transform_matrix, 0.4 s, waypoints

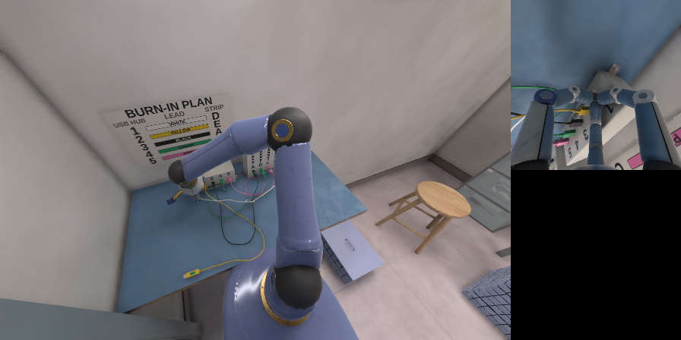R 519 197 832, 47 0 -89, 89 0 47, 7, tips 0 -14 134, 10 6 133, -9 5 133. Base. Camera 13 122 1418, 64 -25 -73, -37 -93 0
matrix: -0.004 0.885 0.465 0.519 1.000 0.003 0.003 0.197 0.002 0.465 -0.885 0.832; gripper: 0.007; thumb: 0.000 -0.014 0.134; index: 0.010 0.006 0.133; middle: -0.009 0.005 0.133
base: 0.000 0.000 0.000

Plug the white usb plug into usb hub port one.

matrix: -0.003 0.883 0.469 0.522 1.000 0.002 0.002 0.196 0.001 0.469 -0.883 0.832; gripper: 0.003; thumb: 0.000 -0.006 0.129; index: 0.011 0.006 0.133; middle: -0.011 0.006 0.133
